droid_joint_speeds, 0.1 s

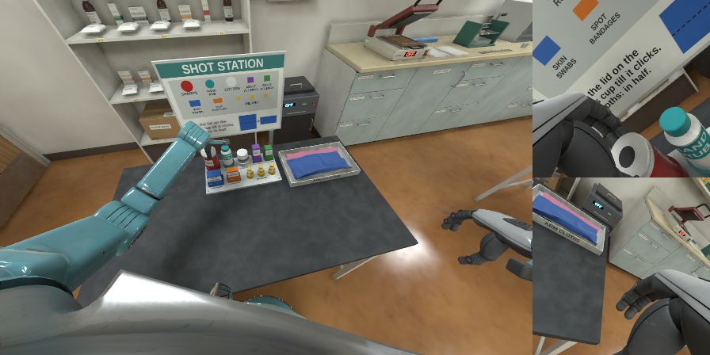R joints 12 111 -35 139 39 -37 75, 357 -377 203, 0 0 -100, 100 -1 0, 62, tips 15 8 124, 21 86 125, 4 85 125. L joints 34 27 -21 87 -1 -75 50, 598 366 117, 15 10 -98, -83 -53 -18, 53, tips 16 -10 125, 21 -78 125, 4 -78 125. Torso joints 359. Base. Camera 125 17 609, 61 14 -78, 22 -98 0

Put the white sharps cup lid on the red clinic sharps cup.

[0.00, 0.00, -0.01, 0.00, 0.00, 0.00, 0.00, 0.35, 0.000, 0.000, 0.000, 0.000, 0.000, 0.000, 0.000, 0.000, 0.000, 0.02, 0.00, 0.00, -0.03, 0.01, 0.02, -0.01, 0.61, 0.000, 0.000, 0.000, 0.000, 0.000, 0.000, 0.000, 0.000, 0.000, 0.000, 0.000, 0.000, 0.00]
